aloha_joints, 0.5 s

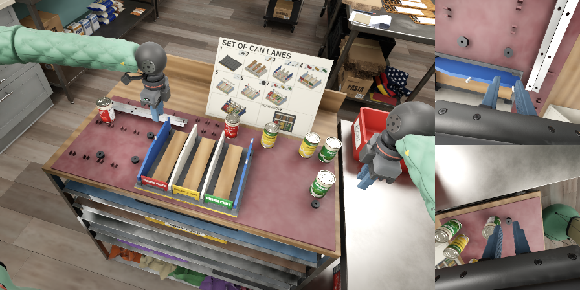R joints 121 64 -106 99 -75 100 -68, 738 -460 195, 0 0 -100, -97 -23 0, 20. L joints 117 46 -105 111 -71 88 -15, 707 181 128, 0 0 -100, 97 23 0, 27. Torso joints 527. Camera 190 -282 756, 60 27 -75, 48 -87 7
[2.038, 0.805, -1.835, 1.937, -1.246, 1.530, -0.257, 0.24, 2.120, 1.112, -1.841, 1.735, -1.303, 1.749, -1.187, 0.18, 0.527]

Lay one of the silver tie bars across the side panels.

[1.970, 0.920, -1.891, 1.856, -1.348, 1.505, -0.448, 0.24, 2.119, 1.114, -1.842, 1.736, -1.304, 1.748, -1.188, 0.18, 0.528]
